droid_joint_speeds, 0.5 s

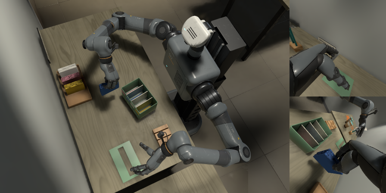R joints 50 58 -25 109 -81 83 122, 470 -82 1021, 34 4 -94, -24 97 -5, 16, tips 16 28 124, 25 61 125, 6 60 125, -13 52 121. L joints -20 68 44 130 -113 71 -90, 477 332 1041, 54 -51 -67, -62 -78 10, 96, tips 17 13 122, 29 -106 123, 6 -107 125, -18 -107 121. Torso joints 561. Base. Camera 584 491 2158, -21 -35 -91, -92 39 6

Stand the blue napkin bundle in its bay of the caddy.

[-0.03, 0.01, 0.02, 0.63, -0.01, -0.08, 0.49, 0.99, 0.000, 0.000, 0.000, 0.000, 0.000, 0.000, 0.000, 0.000, 0.000, 0.000, 0.000, 0.000, 0.00, 0.00, 0.00, 0.00, 0.00, 0.00, 0.00, 0.00, 0.000, 0.000, 0.000, 0.000, 0.000, 0.000, 0.000, 0.000, 0.000, 0.000, 0.000, 0.000, 0.000, 0.000, 0.000, 0.000]
